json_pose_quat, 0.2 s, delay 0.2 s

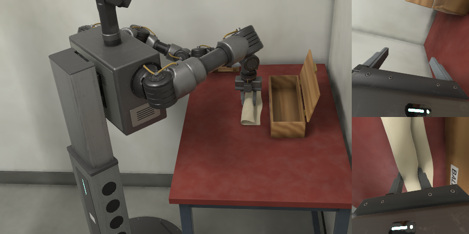R 600 -90 17, 1 0 -100, 68 -74 0, 37. L 747 104 140, 84 -55 0, 0 0 -100, 110. Base. Camera -617 -1453 1190, 43 71 -56, 82 -57 -9
{"right": {"position": [0.600, -0.090, 0.017], "rotation": [0.001, -0.932, -0.363, -0.003], "gripper": 0.037}, "left": {"position": [0.747, 0.104, 0.140], "rotation": [0.336, -0.336, 0.622, -0.623], "gripper": 0.110}, "base": [0.000, 0.000, 0.000]}

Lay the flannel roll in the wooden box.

{"right": {"gripper": 0.027}, "left": {"position": [0.747, 0.105, 0.140]}}
